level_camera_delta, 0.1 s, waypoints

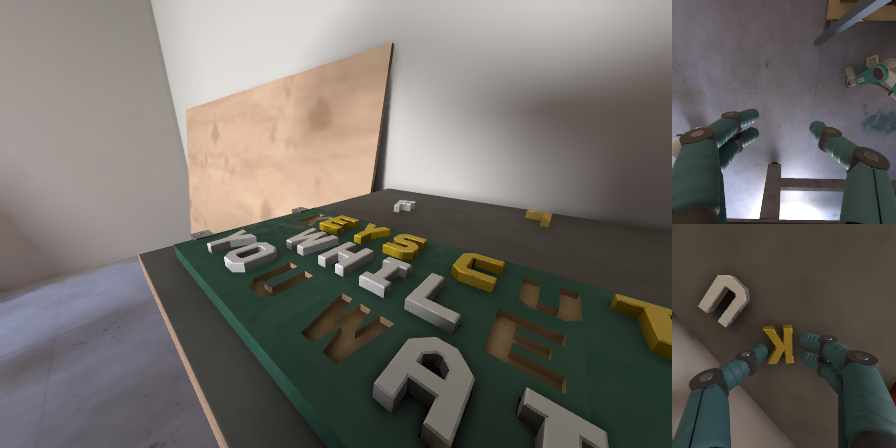R 668 100 56, 0 100 -1, -94 0 -34, 36, tips 0 -27 146, 12 26 147, -12 26 147. L -547 -21 268, 0 100 0, 70 0 -71, 56, tips 0 37 145, 12 -35 147, -12 -36 146. Base. Camera 131, 0 34 94, 100 0 0

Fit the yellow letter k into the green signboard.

R500510500500500500485t500508500i500492500m500492500 L500499500500500500499t500500500i500499500m500500500 B500500500
